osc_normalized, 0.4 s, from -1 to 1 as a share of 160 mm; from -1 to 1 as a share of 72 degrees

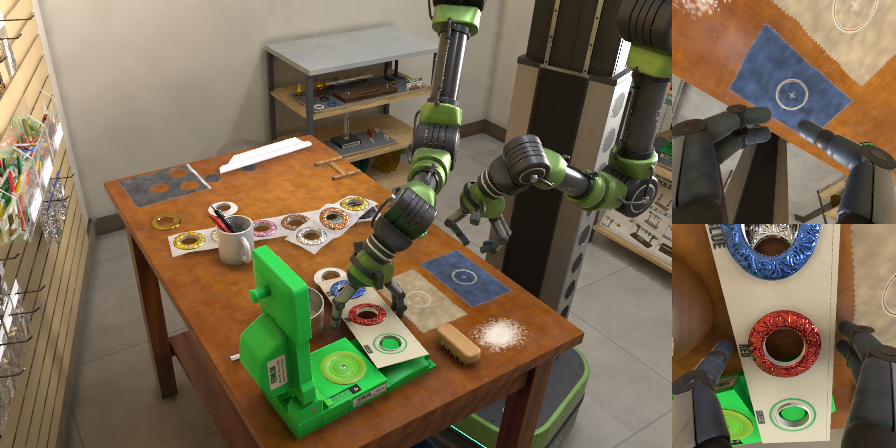R 638 -13 25, -1 -3 -100, -89 46 -1, 116, tips 0 -67 145, 12 66 146, -12 67 146. L 362 54 81, 0 0 -100, 26 -97 0, 25, tips 0 21 130, 12 -20 130, -12 -20 130. Base. Camera 1387 571 827, -63 -57 -53, -67 74 1

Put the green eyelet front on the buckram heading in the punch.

[0.025, 0.071, 0.281, 0.112, -0.039, -0.109, -1.00, 0.000, -0.103, -0.032, 0.000, 0.102, -0.032, 0.000, 0.101, -0.030, 0.000, 0.000, 0.000, 0.000, 0.000, 0.000, 0.62, 0.000, 0.000, 0.000, 0.000, 0.000, 0.000, 0.000, 0.000, 0.000, 0.000, 0.000, 0.000]
